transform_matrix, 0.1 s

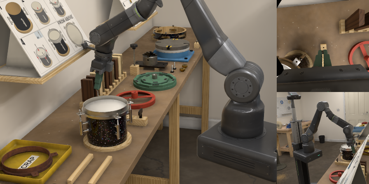R 637 120 993, 22 9 -97, 38 -93 0, 4. Base. Camera -594 1350 1618, 60 -72 -36, -78 -63 -3
matrix: 0.901 0.376 0.217 0.637 0.365 -0.927 0.090 0.120 0.235 -0.002 -0.972 0.993; gripper: 0.004
base: 0.000 0.000 0.000

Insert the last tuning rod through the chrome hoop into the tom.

matrix: 0.900 0.376 0.219 0.634 0.365 -0.927 0.090 0.125 0.237 -0.001 -0.971 1.038; gripper: 0.000
